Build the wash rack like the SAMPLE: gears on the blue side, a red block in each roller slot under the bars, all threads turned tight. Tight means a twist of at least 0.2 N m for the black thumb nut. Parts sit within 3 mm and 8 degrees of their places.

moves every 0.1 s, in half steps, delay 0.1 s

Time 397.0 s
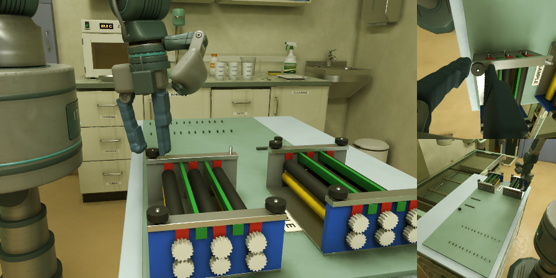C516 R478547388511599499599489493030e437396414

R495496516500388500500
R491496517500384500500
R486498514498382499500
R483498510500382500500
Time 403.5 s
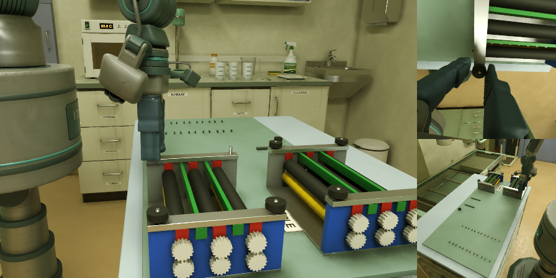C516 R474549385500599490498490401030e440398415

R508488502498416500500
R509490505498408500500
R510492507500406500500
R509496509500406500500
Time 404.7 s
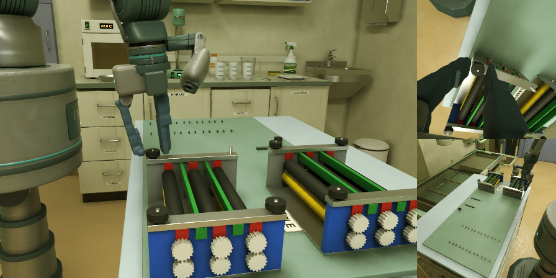C516 R478547390510599504590490542030e437397413

R483504511500382500500
R483506505499382501500
R482506502498384501500
R484502501500394500500
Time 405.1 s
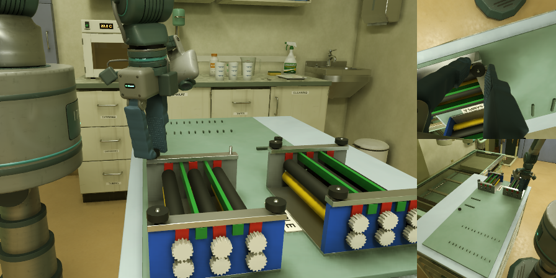C516 R475548392503599510527490596030e438398412

R488500499500412500470
R492498497500442500500
R496498499500474500500
hold
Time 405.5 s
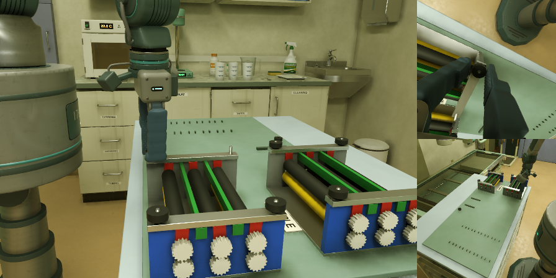C516 R473549392496599510462489592026e440400411

hold
hold
R497496501498506499500
R499496502498528499500
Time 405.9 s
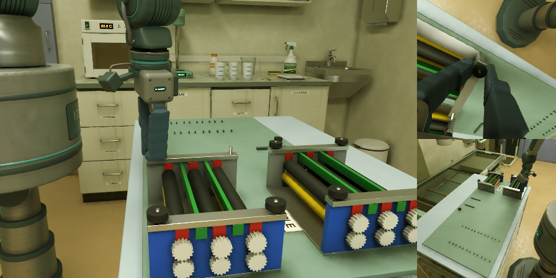C516 R473549392496599510461489592024e440400411

R503496503500554500500
R505496503500578500500
R508496501500594500500
R508496500502602498500
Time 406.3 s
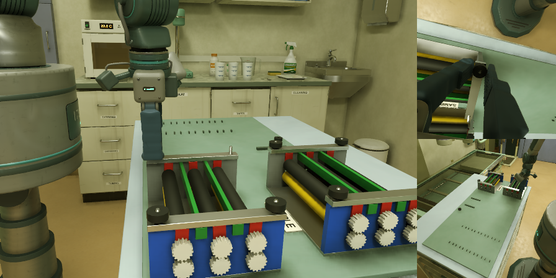C516 R474549392500599510496490599024e439399411

R508496498502602498500
R507496497502602499500
R507496496502602499500
R504496493501602499500
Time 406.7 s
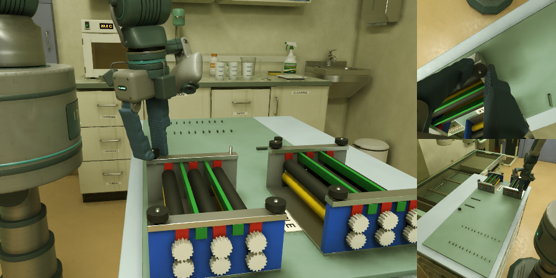C516 R477549391507599508565490575024e438398411

R503496492501602498500
R501498492503602499500
R500498492502602499500
R496498492500598498500
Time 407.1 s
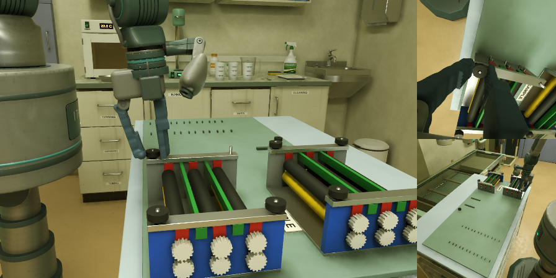C516 R478549389510599501599490511024e438398412

R495498493500594500500
R496498493500584500500
R495498496499572498510
R496498498499546498506
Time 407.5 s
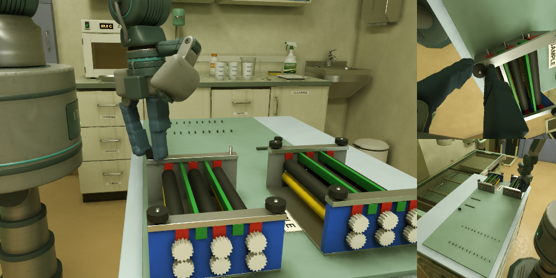C516 R477549386508599494580490441024e439398414

R497498500501520499500
hold
R497496500500500500500
hold
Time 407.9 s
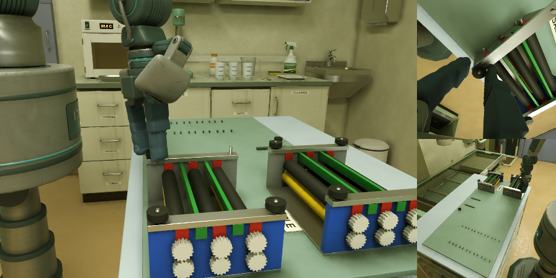C516 R477549386508599493570490429030e439398414

hold
hold
hold
R500494503500480500500
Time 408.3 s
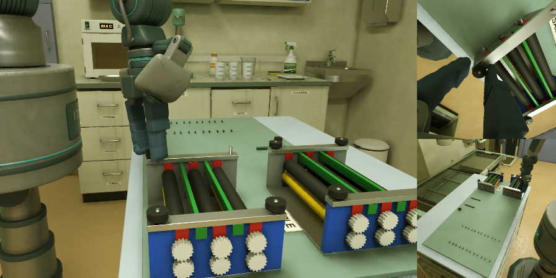C516 R477549386508599493570489430030e439398414

R503492505500458500500
R504496507500440500500
R502502509499432498500
R498502508499436498500
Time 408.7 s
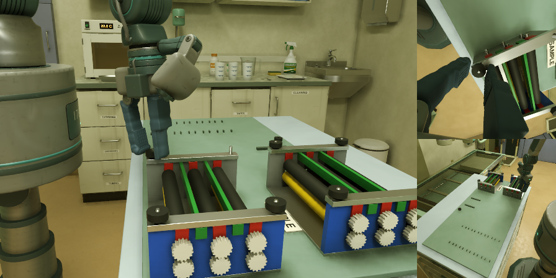C516 R478548387509599496589490457030e438397414

R497500508500448500500
R498498505500470500500
R497498505500490500470
R498496502
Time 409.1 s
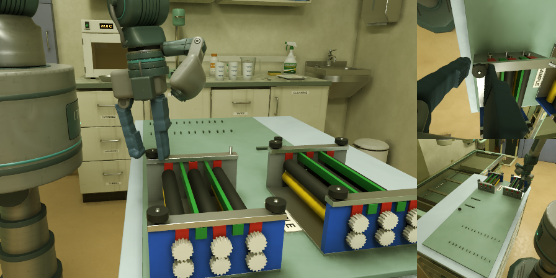C516 R478549388511599498598489486030e438398413

hold
hold
hold
hold
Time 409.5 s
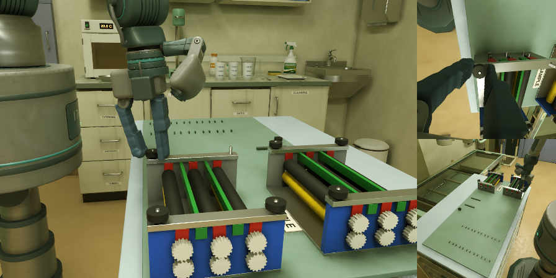C516 R478549388510599499598489486025e438398413

R492498502
R488498502
R488498502500508500500
R488498502500516500500
R488498501500524500500
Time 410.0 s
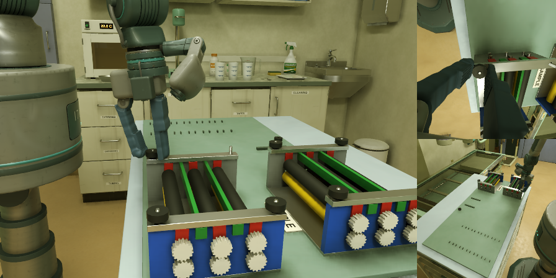C516 R478549388511599498598489484025e438397413

R488498501500528500500
R488498502500530500500
R488498502500528500500
R488498503503522501500
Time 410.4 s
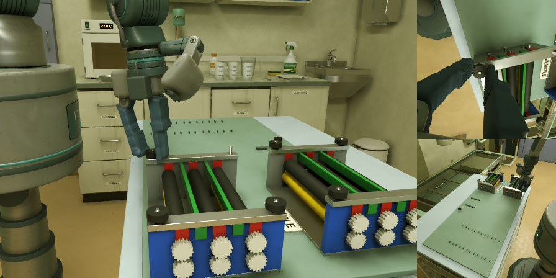C516 R477549387511599496594489467025e438397413

R488498503503514501500
R488500504501510502500
R489500504501508502500
R489500504501506502500
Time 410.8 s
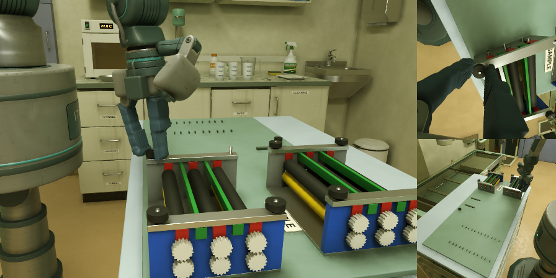C516 R477549387510599495589489456025e438397413

R489500504501506502500
hold
hold
R489500505500502500500
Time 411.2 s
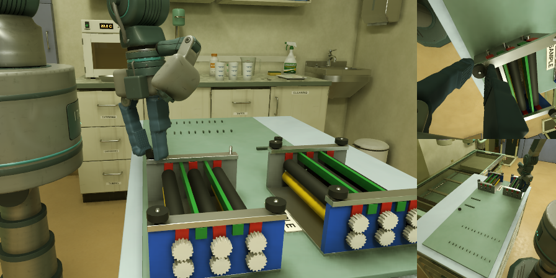C516 R477549387510599495588489454024e438397413

hold
R491498505501502502510
R497498502501500502506
R498498501
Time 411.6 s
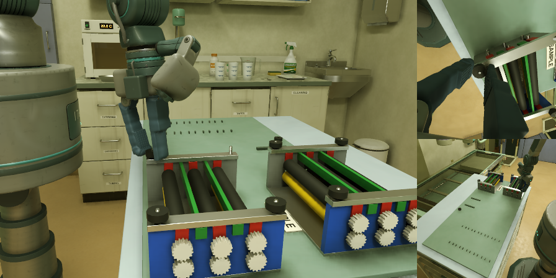C516 R477549387510599495588489453025e438397413

hold
R498498501
hold
hold
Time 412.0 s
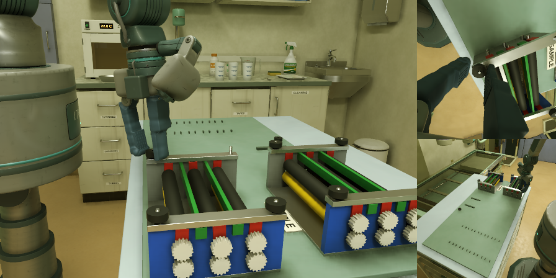C516 R477549387509599495588489453031e438397413

hold
hold
R500498504500478500500
R501498506500458500500
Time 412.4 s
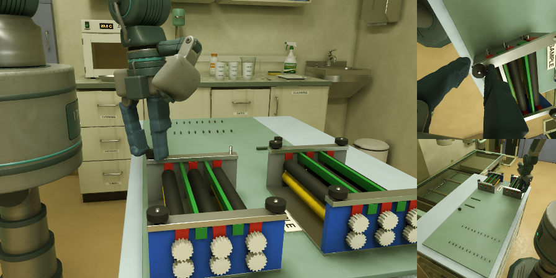C516 R477549387509599495589489455031e439398413

R500496504500468500500
R496496502
R496498501499498498500
R498498501499500498469
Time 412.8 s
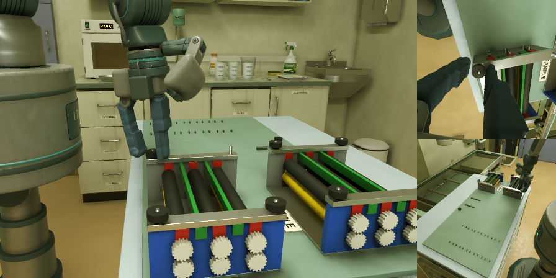C516 R478549387510599497596490472031e438398413

hold
hold
hold
hold
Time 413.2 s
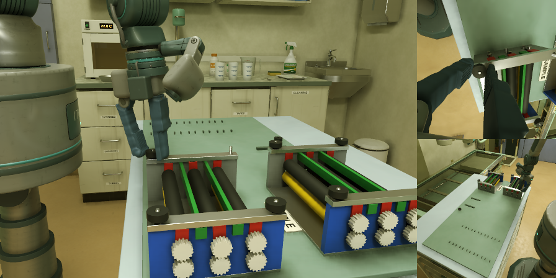C516 R477549387511599497595489472025e438398413

hold
R492498503
R489498504
R487498505500506500500
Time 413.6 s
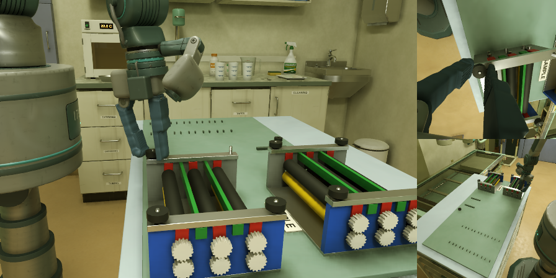C516 R477549387511599497595489472025e438398413

R489498504500512500500
R489498504501520502500
R488498503501522502500
R488498503500518500500
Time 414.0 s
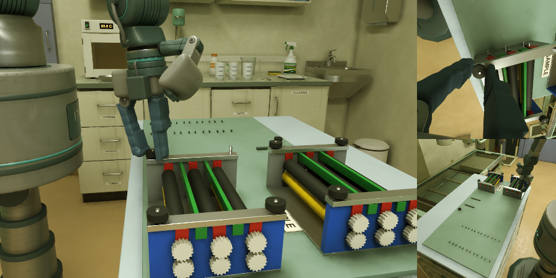C516 R477549387510599496593489464025e438397413

R488498503500510500500
R487500505501506502500
R487500505501506502500
R487500505503508501500
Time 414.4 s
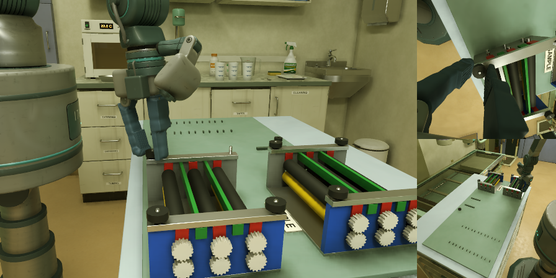C516 R477549387510599495590488458025e438397414

hold
R487500505501504502500
hold
hold
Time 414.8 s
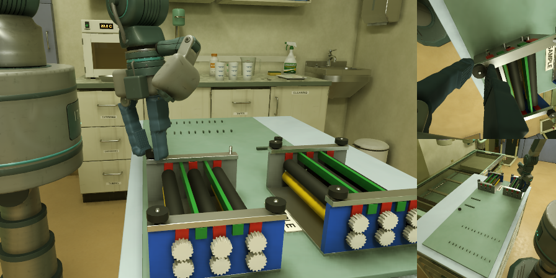C516 R477549387510599495589488455025e438397413

hold
hold
R493498504501502502510
R498498501501502502506
hold
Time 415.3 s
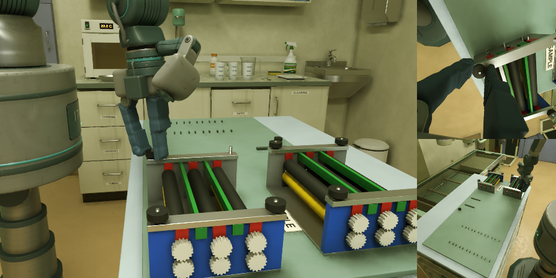C516 R477549387510599495589489455025e438397414

R498498501
R498498501
hold
hold
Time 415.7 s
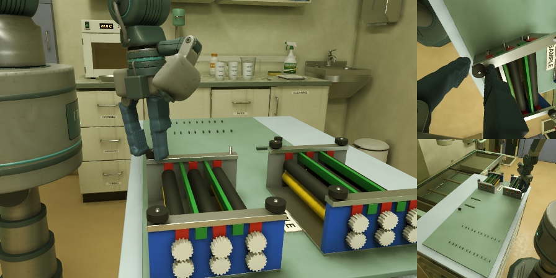C516 R477549387510599495588489455031e438397413

hold
R499498503500478500500
R501498506500462500500
R500496504500472500500
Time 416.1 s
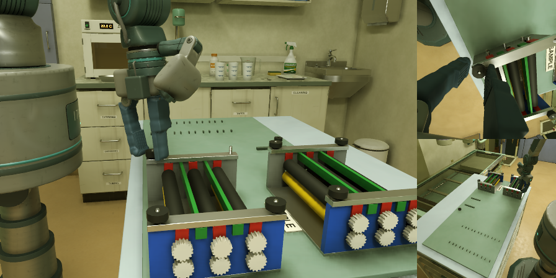C516 R477549387510599496591489460031e439398413

hold
R496498501500498500500
R496498501500500500469
hold
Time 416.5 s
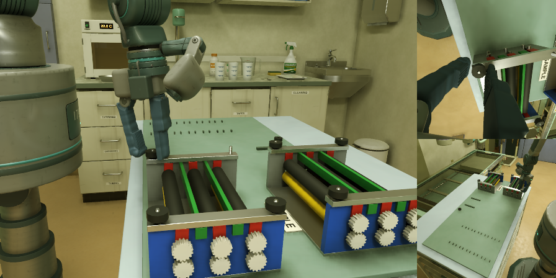C516 R478549387510599497595490472031e438398413

hold
hold
hold
hold
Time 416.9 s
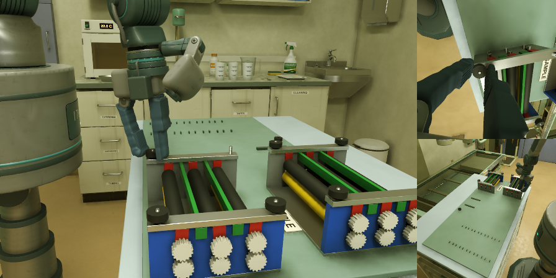C516 R477549388510599497595490472025e438398413

R494498502
R491498503
R489498504500506500500
R489498504500512500500
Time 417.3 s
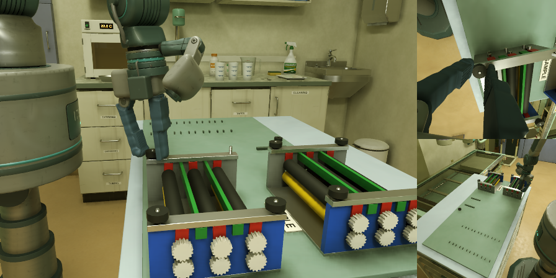C516 R477549388510599497595489472025e438397413

R488498502500518500500
R488498503500522500500
R488500503501518502500
R489500505503510501500
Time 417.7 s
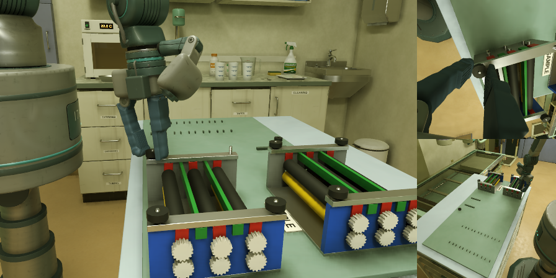C516 R477549387510599495591489460025e438397413

R489500506503508501500
hold
R489500504501506502500
R489500504500506500500
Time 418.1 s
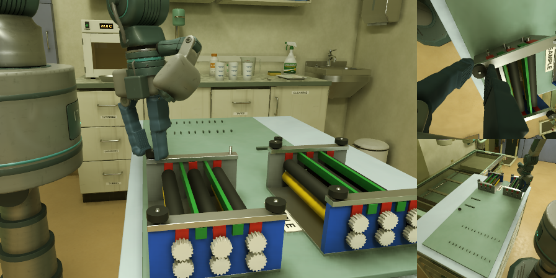C516 R477549387510599495589489457025e438397413

hold
hold
hold
hold
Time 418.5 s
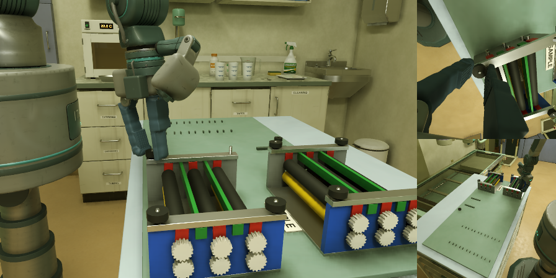C516 R477549387510599495588488455024e438397413

R495500503501502502510
R498498501501500502506
R500498500
hold
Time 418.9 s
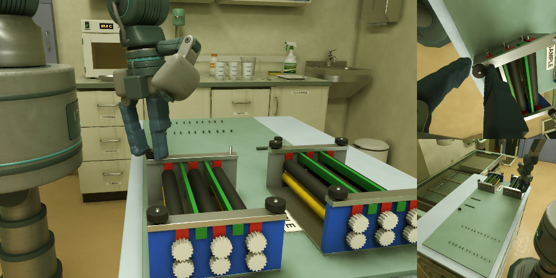C516 R477549387510599495588489454034e438397413

hold
hold
hold
hold
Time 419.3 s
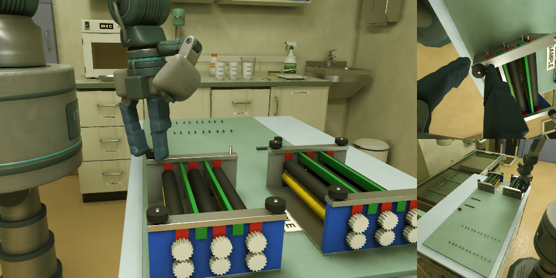C516 R477549387510599495588489455031e438398413

R499498503500480500500
R501498506500462500500
R500498504500472500500
R497496503500490500500
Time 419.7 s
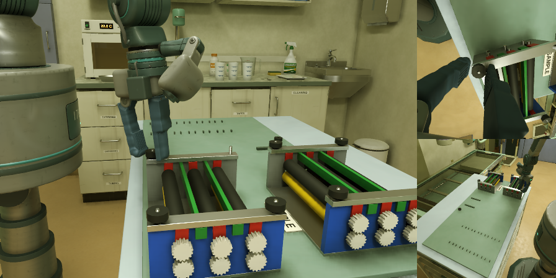C516 R478549387510599497595490470031e439398413

hold
R496498501499500498469
hold
hold
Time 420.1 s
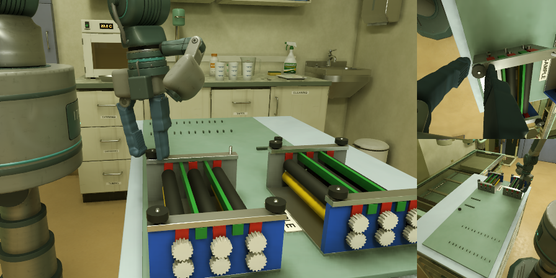C516 R478549388510599497595489471031e438398413

hold
hold
hold
R494496502
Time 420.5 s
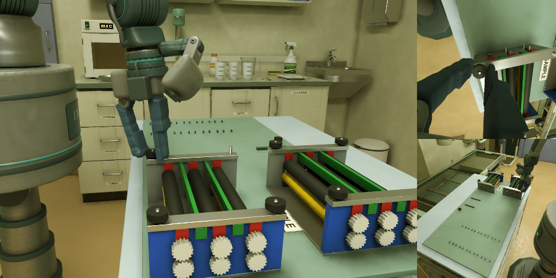C516 R477549387511599497595489472025e438398413

R489498504
R489498504501506502500
R489498504501512502500
R488498502500518500500
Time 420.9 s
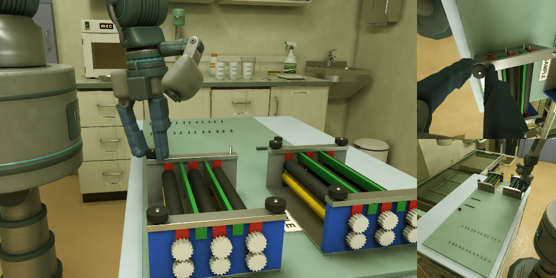C516 R477549387510599497595489469025e438397413

R488498503500522500500
R488498503501518502500
R488498504501512502500
hold
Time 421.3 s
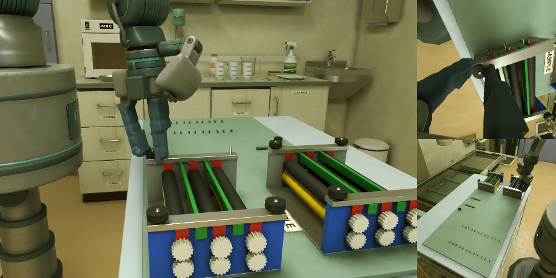C516 R477549387510599495591489459025e438397413

R489498506500506500500
R489498504501506502500
R489498504501506502500
hold
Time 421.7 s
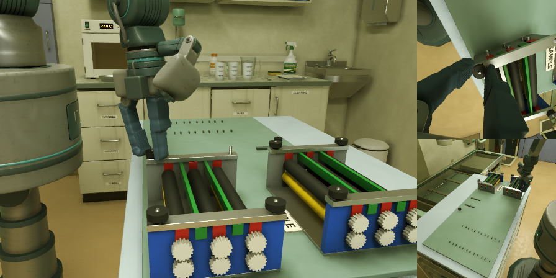C516 R477549387510599495589489456025e438397414

hold
hold
hold
R495498503501502502510
R498498501501502502506
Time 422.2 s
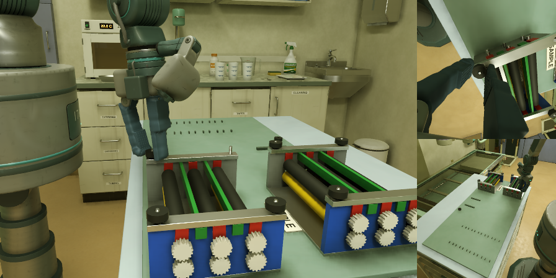C516 R477549387510599495588489454025e438397414

R500498500
hold
hold
hold
R498496501
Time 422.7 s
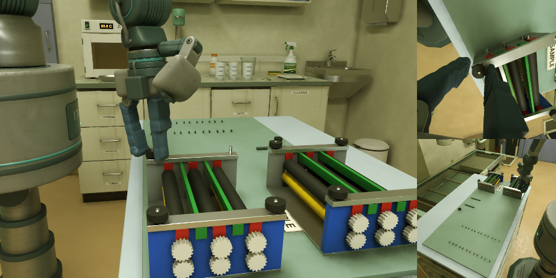C516 R477549387509599495588490454031e439398413

hold
hold
hold
R499498503499478498500
